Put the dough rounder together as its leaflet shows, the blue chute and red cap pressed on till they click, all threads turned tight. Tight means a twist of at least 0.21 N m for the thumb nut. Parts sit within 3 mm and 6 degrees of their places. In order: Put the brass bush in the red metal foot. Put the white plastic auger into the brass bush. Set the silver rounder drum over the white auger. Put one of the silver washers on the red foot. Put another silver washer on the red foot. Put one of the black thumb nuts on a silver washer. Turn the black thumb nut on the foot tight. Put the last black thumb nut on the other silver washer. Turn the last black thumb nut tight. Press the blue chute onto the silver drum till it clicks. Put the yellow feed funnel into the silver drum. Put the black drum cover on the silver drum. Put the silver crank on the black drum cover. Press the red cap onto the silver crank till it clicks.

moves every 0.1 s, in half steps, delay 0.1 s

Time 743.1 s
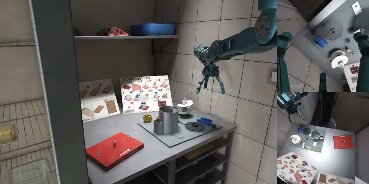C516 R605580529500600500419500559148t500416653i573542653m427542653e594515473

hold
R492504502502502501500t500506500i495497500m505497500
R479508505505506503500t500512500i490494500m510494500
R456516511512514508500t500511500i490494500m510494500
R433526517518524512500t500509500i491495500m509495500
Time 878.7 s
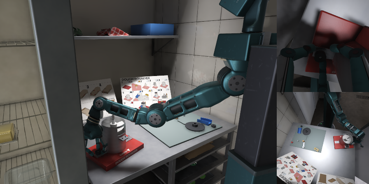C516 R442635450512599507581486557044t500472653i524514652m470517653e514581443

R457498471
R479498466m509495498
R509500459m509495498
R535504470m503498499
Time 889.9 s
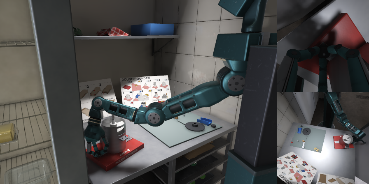C516 R446635448506599512548486586021t500483651i518511651m483510651e515583443

R501496503501532498500
R501496503500532500500
R501496503500532500500
R501498503500532500500
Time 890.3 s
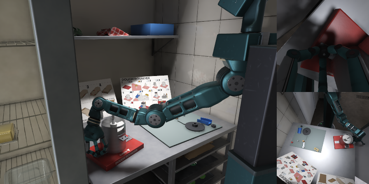C516 R446635448510599510567486573021t500483651i518511651m484510651e516585442

R501498503502534501500
R502496501502534501500
R502496501500532500500
R501498503500530500500
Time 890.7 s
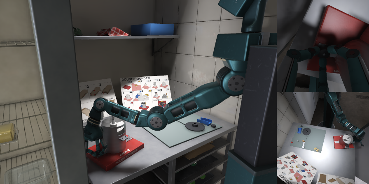C516 R445635448511599507582486555021t500483651i518511651m484509651e517587441

R502496501500520500500
hold
hold
Rt500521488i472484481m527485482
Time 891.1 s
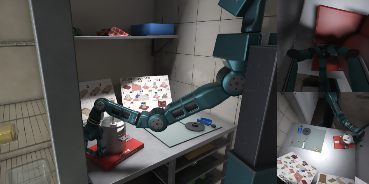C516 R445635448512599506588487545021t500483651i518511651m484509651e518588441

R502498501501498498500t500507496i489494495m510495495
R503496502501486498500t500499500i500500501m499500500
R504496500502472501500t500499500i501501500
R504498500500456500500t500499500i501501500m499501500
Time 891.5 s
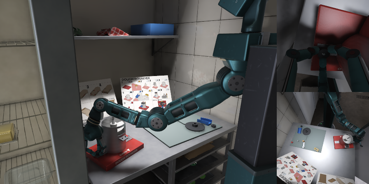C516 R446634448512599507585486552025t500481652i519511652m482511652e517587441

R503500499500444500500t500499499i501501499m499501499
R503500499500438500500t500499499i502501499
R503500499500440500500
R501500498500462500500i501500500
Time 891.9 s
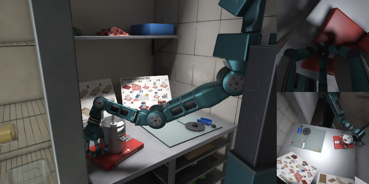C516 R446634448508599512557486581029t500478651i521512651m481511651e515583443

R500500500i499499500
hold
hold
Rt500500501i500500501m500500501
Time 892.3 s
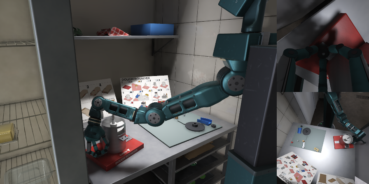C516 R446634448506599513547486587029t500478652i521512652m480511652e515582443

Rt500497501i498499501m502499501
Rm502499501
Ri496498500m503498500
Ri496498500m504498500
Rt500501500i499499500m501500500
Rt500508497i490494495m510494495
Rt500519492i477487486m523487486
Rt500527485i466480474m533481474
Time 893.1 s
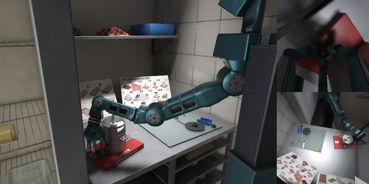C516 R446634448506599513548486587023t500479651i518510652m483510652e515582443

Rt500527484i464479471m535480471
Rt500525485
Rm534480472
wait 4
R502496501
hold
hold
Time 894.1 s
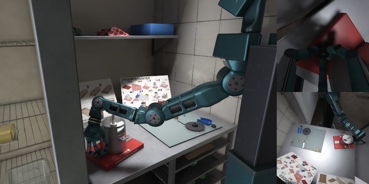C516 R446635448506599512547486587022t500481650i517510652m484509651e515583443

R500496500499514497500
R500496500499528497500
R500496500500532500500
R500496500502532501500
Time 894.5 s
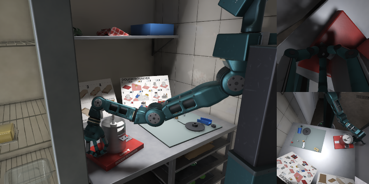C516 R446634448509599511560486579022t500481650i517510652m484509651e515583442

R501496498500532500500
R503496499500532500500i465481472m535481472
R502496501500532500500i464481472m535481472
R503496499500532500500i465481472m535481472
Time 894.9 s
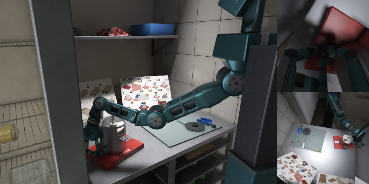C516 R446634449511599508577486563022t500481650i517510652m484509651e517586442

R503496499500534500500i465481472m536481472
R501496498500532500500i465481472m536481472
R501496498500520500500i465482472m536481471
Ri465482472m536481471
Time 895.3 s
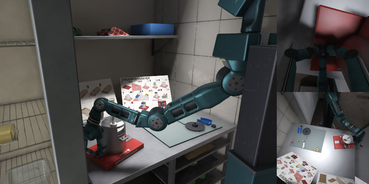C516 R446634449513599506588486546022t500481650i517510651m483510652e517587441

Ri465482472m536481471
Ri465482472m536481471
Rt500519490i472486481m529485480
Rt500507497i489495495m511494495
R503496499500500500500t500499500i500500501m500500501
R504496498502488501500t500499500i501500500m499500500
R504498498502474501500t500499499i501501499m499501499
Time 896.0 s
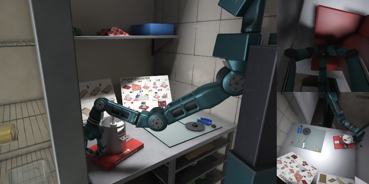C516 R446634449512599506587486547025t500479651i518511653m482510653e518587441

R502500497501456498500
R501498498501444498500
R501498498500438500500
R503500499500440500500t500501500
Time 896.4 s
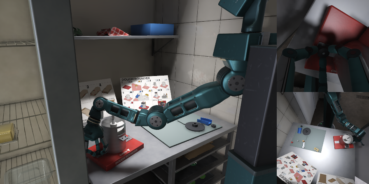C516 R446634448510599511566485574028t500478650i520512652m481511652e516584442

R500500500498462499500i498499499
hold
hold
Rt500501500i497498499
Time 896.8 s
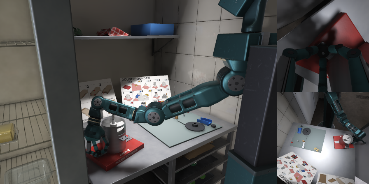C516 R446634448507599512547486587027t500479650i520512652m481511652e514581443

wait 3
R501502498
Ri496498499
hold
hold
Rt500495503i501500501m503498501
hold
Ri501501500m501500500
Rt500511496i485491493m513493493
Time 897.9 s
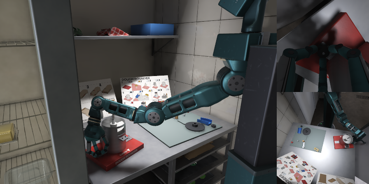C516 R446634448507599512548486587030t500475653i521512653m482510653e514582443

Rt500523488i471483482m526485482
Rt500529483i463479472m535480472
Rt500526484
Rt500525485m533481473
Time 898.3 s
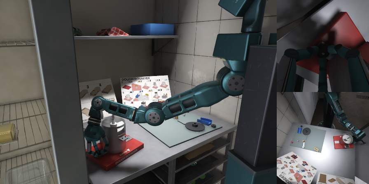C516 R446635448508599512548486587022t500481650i518511651m485509651e514582443

hold
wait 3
R497496498501512503500
R495496497501524503500
R495496497499530502500
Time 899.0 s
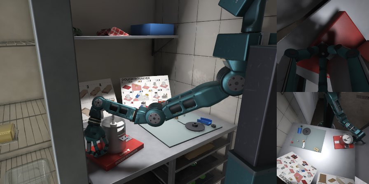C516 R446635448508599512555486582022t500481650i518510651m485509651e515583443

R497496498500532500500
R497496498502534501500
R497498498502534501500
R496496500500536500500
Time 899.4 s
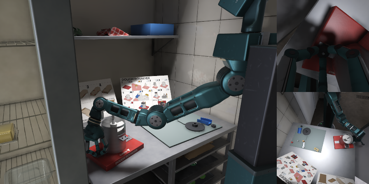C516 R446635448510599510572486568022t500481650i518511651m485509651e517586442

R496496500500536500500
R496496500501534503500
R497496501501532503500
R497496501502522501500
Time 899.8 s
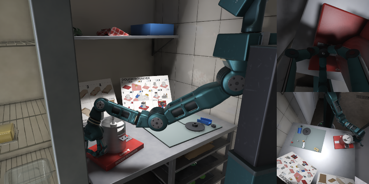C516 R446635448512599507586486549021t500482650i519511651m485509651e518588441

Rt500522487i464480473
hold
hold
Rt500512494i480489489m518490489
R499498502500500500500t500501500i499500500m501500500
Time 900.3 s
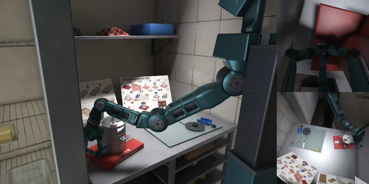C516 R446635448512599507587486547021t500482650i519511652m485509651e518588440

R499496502500490500500t500499500i501500500m499500500
R501496503500476500500t500498500m499500500
R501500503500458500500i500500499m500500499
R502500501500444500500
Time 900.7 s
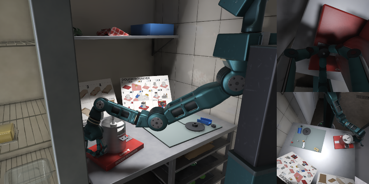C516 R446634448511599509578486561027t500480650i521512652m482511652e517586441

R502500501500438500500m502499499
R501500498498442499500
R501500498498464499500t500501499m503499499
R500500500500486500500
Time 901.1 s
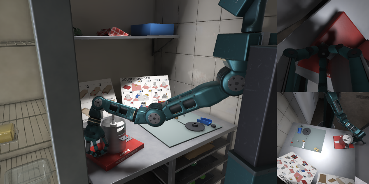C516 R446634448507599512549486586027t500479650i521512651m482511652e515582443

hold
Rm503498498
Rt500494502i500500501m499501500
Rt500494503i498499501m498501501
Rm498501501
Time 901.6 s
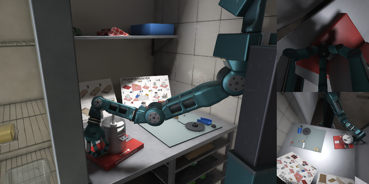C516 R446634448507599512548486587029t500477651i521512652m481511651e514582443

Rt500498501i496498500
Ri496498500
Rt500501500i499500500
Rt500513495i485492492m514492493
Rt500524489i472484481m528484483
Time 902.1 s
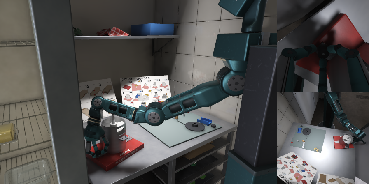C516 R445634448507599513548486587026t500477651i518510652m481511651e514582443

Rt500528484i464479471m535480473
Rt500522488i467481475m532482477
Rt500515492i474485482m526485483
Rt500517491i472484480m528484481
Rt500520489i468482476m532482477
Rt500523486i466481472m534480473
Ri466481472
Ri466481472
hold
R503498499500502500500
R504498498500512500500
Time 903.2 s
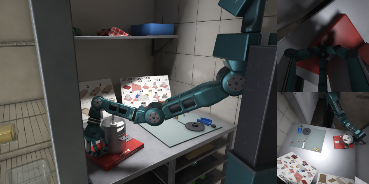C516 R445634448507599512548486587021t500482649i516509651m483510651e514582443

R504498498500524500500
R504498498498530499500
R504498498498532499500
R504498498500534500500t500522488i466482473m535481473
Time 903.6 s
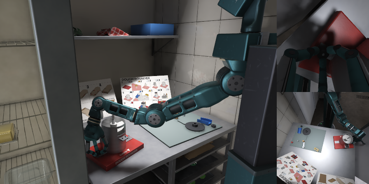C516 R445634449509599511562486578021t500482649i516509651m482510651e516584442

R504498498500536500500i466482473m535481472
R504498498500536500500i466482473m535481472
R504498498500536500500i466482473m535481472
R502498497500536500500i466482473m536481472
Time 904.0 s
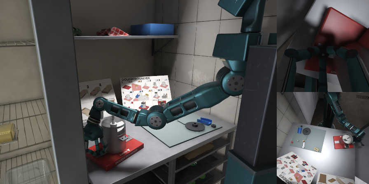C516 R445634449511599508578486561021t500482649i516509651m482510651e517586442

R503498495500534500500i466482473m535481473
R503498495500524500500i466483474m535481473
Ri466483474m535481473
Ri466483474m535481473
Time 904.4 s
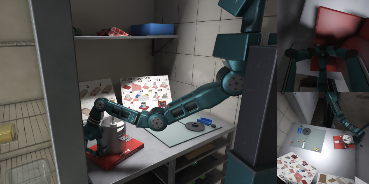C516 R445634449512599506587486547021t500482649i516509651m482510651e518587441

Rt500521488i466483474m536481473
R501498498500500500500i466483474m536481473
Ri465483474m536481473
Ri466483474m536481472
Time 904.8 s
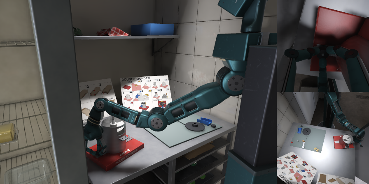C516 R445634449512599506586486549021t500482649i516509651m482510651e517587441

Ri466484474m536481472
R501500498500500500500i466484474m536481472
Ri465484474m536481472
Ri465484474m536481472
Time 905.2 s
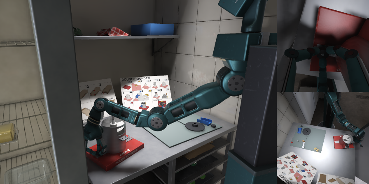C516 R445634449512599507586487550021t500482649i516509651m482510651e517587441

Ri465484474m536481472
Rt500520489i467484476m535482474
R501498498500504500500t500510495i482492490m519491490
R502498497500508500500t500499500i499500500m501500500
R502498497500508500500i501500500m499500500
Rt500499500i501501500m499500500
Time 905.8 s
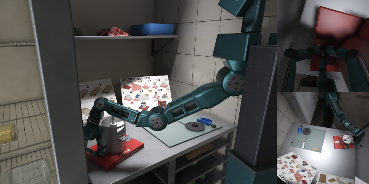C516 R445634449512599506587487548024t500481650i517510652m481511652e517587441

R501492498t500499500m499501500
R502482501502500501500t500498499i501500499
R502480501t500498500
R500490500i503502500m498501500
